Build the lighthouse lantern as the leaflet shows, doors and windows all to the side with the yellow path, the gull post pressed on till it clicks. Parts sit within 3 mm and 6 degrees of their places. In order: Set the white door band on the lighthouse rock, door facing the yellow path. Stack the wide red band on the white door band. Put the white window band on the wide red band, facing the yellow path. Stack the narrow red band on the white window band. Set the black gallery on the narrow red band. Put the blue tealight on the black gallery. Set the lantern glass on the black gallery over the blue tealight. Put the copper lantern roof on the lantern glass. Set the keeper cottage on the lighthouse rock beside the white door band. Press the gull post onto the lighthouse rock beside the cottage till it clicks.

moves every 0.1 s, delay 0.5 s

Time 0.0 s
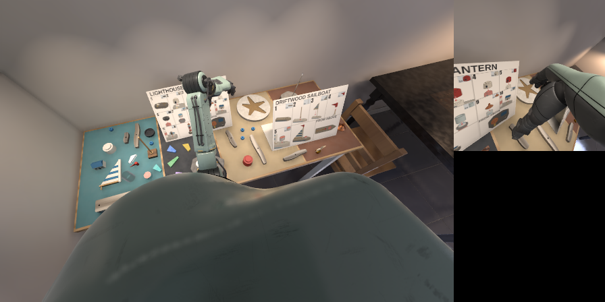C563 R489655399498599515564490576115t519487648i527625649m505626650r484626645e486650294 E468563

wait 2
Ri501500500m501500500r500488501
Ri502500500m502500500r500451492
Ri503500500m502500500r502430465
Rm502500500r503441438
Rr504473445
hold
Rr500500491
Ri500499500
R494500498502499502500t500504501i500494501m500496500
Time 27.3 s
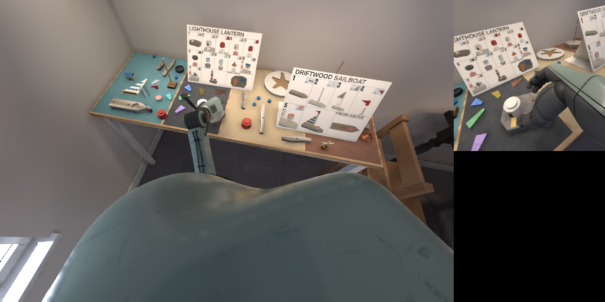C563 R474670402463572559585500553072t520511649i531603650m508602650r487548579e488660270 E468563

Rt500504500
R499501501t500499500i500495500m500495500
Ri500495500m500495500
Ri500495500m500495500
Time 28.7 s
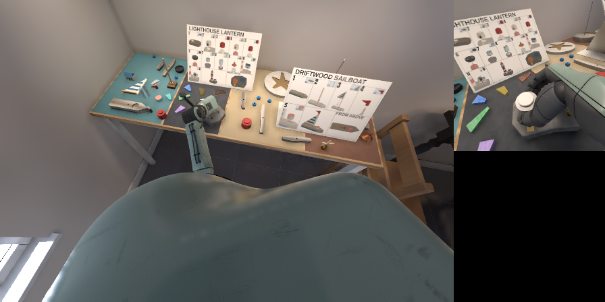C563 R467682415463572559585500553053t520517649i531588650m508590650r487549580e485656280 E468563

R503501502500486500500
R503503501500489500500r500501497
R502504501500493500500
R500505500500496501500r500501497
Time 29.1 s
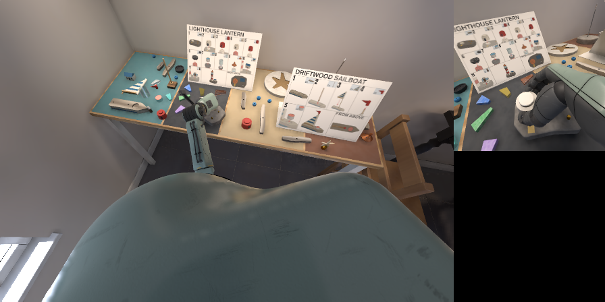C563 R467678415460572557582500557051t520518648i530587650m508589650r487549574e486656281 E468563

R500506500
R500507500
R500507500
R500505499
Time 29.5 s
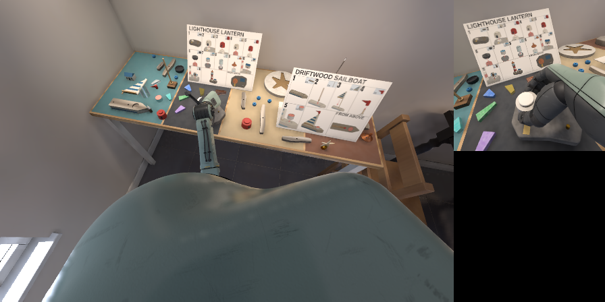C563 R468678416450572548570500572051t520518648i530587650m509589650r487550571e489656281 E468563

hold
hold
Rt500512499i500494499m499494499r500501499
Rt500504500i500498500m500498500r500500499
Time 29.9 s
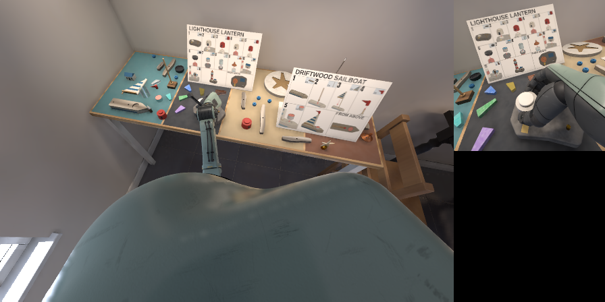C563 R468681416448572547568501573051t520518648i530587650m509589650r486551568e490656280 E468563

Rt500499500i500501500m500501500r500499500
Rr500499501
Ri500501500m500501500r500500501
Rt500499500i500501500m500501500
Rt500497500i500503500m500503500
Rt500495500i499508500m500507500r500499503
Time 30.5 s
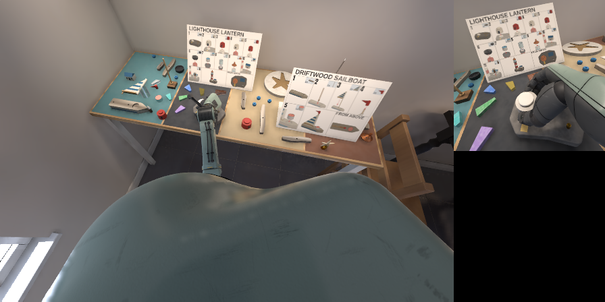C563 R468682416449572547568501573054t520516649i531588650m509590650r487551568e490657280 E468563

Rt500497500r500499506
Rt499500500i500505500r500499506
R501498500r500499507
R505493496t500498500i500504500m499503500r500499505
R510488490t501500500i500502500m499502500r500499504
R515481484500500499500t500498500i500504500m500504500
R519474480i500502500m500502500
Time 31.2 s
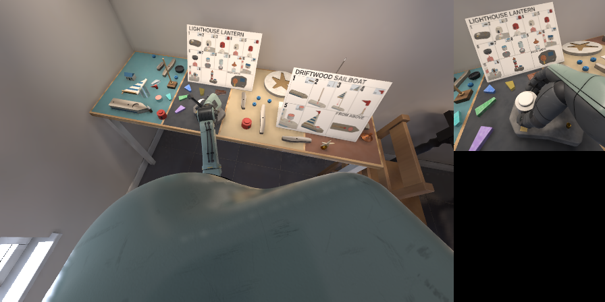C563 R468682416449572547568501573065t520512649i530596650m509597650r487550571e490657280 E468563

R518476477t500497500i500504500m500504500
R513482477t500499500i500501500m500501500
R508489482t500497500i500503500m500503500
R503494489
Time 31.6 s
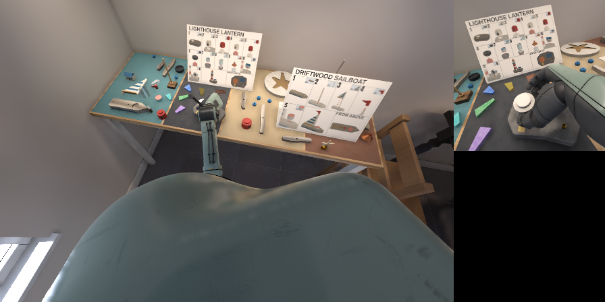C563 R470679414449572547568501573069t520512649i530599650m508599650r487549579e491657278 E468563

R501497494
R501498497
Rt500499500
R500500499
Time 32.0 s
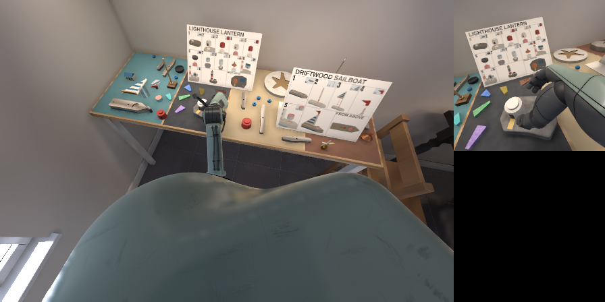C563 R478669404449572547568500573074t520510649i531603650m508603650r487548579e493660271 E468563

hold
hold
hold
R507499501500495500500t500503500i500497500m500497500
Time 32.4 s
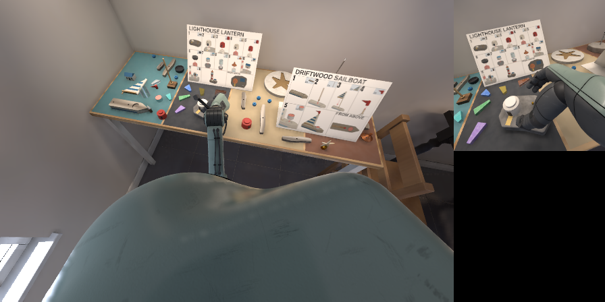C563 R479668401449572547568500573078t519508649i531604650m508605650r487548579e493660269 E468563

R516498503500490500500i500499500m500498500
R525498504499485500500t500509500i500497500m500496499r500500498
R530498505499481499500t500501500i500499500m500499500r500500501
R534497506500478499500r500500501
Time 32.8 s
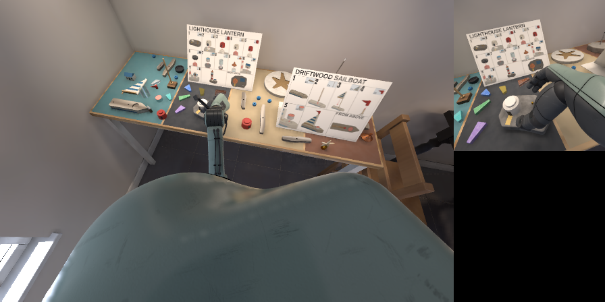C563 R479668400449572547568500573078t519507649i531604650m508605650r487548579e493660269 E468563

R536496506500476499500
R538496506499475499500t500499500
R538496506499475499500
R535496506500477499500
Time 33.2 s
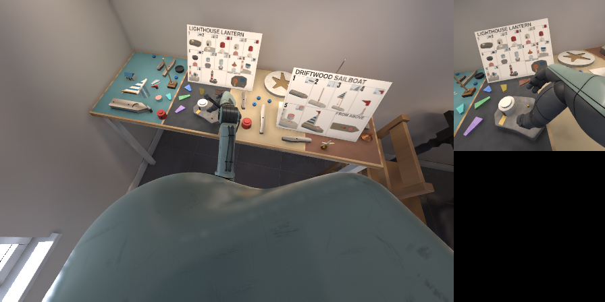C563 R486667401442573537554501584070t520513649i531602650m508601650r487548579e497659272 E468563

R531496506500479499500
R528496505500481499500
R525496505501483498500
R522497504500485498500
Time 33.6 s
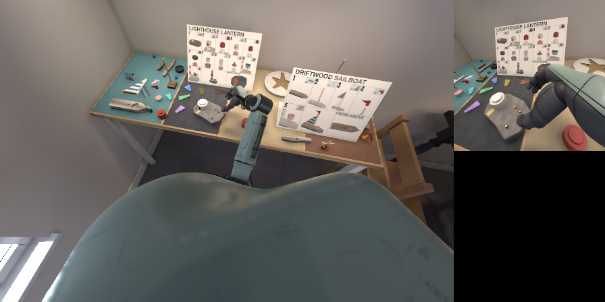C563 R502666403434574513520501598072t519511649i531602650m508602650r487548580e508653286 E468563

R517498503500488499500
R511498502500492500500
R505499501500496499500
R502500500500498499500
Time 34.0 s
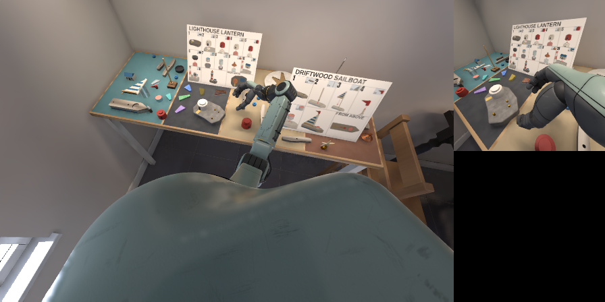C563 R516664405434574492488500599072t519511649i531602650m508602650r487548580e523640302 E468563

hold
R501500500
hold
hold
